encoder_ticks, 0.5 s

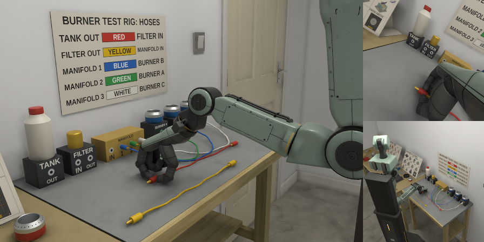R joints 30 -15 122 8 -69 2, 450 -148 -1, 9 13 -99, 87 -49 2, 4, tips 22 39 129, 24 70 131, 8 52 89, -13 48 80. Torso joints 747. Base. Camera 304 675 383, 8 -96 -25, -100 -8 -2
2386,1877,3433,2136,1268,2075,4,22,39,129,24,70,131,8,52,89,-13,48,80,747,0,0,2048

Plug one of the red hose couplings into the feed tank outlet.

2279,1929,3492,1984,1131,2310,0,25,65,114,29,45,115,8,53,81,-13,49,74,747,0,0,2048
